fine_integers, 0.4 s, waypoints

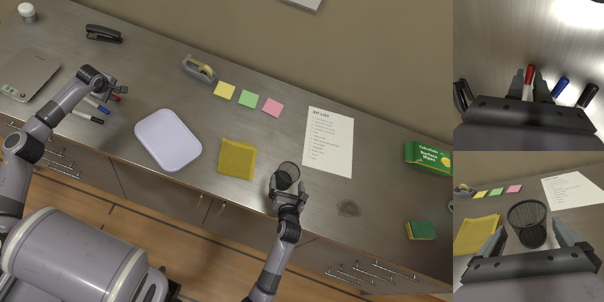R 576 -422 80, 92 14 -37, 14 -99 -2, 94. L 680 303 39, 38 -4 -93, -92 5 -38, 23. Camera 87 -186 1089, 46 0 -89, 32 -93 16
57643,-42195,7990,-25187,-1674,-17060,9400,68024,30332,3880,-19675,20744,-4275,2315

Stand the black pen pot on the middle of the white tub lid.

61118,-41622,6546,-25089,-1801,-17132,9400,68798,30244,1793,-19678,20748,-4278,2315
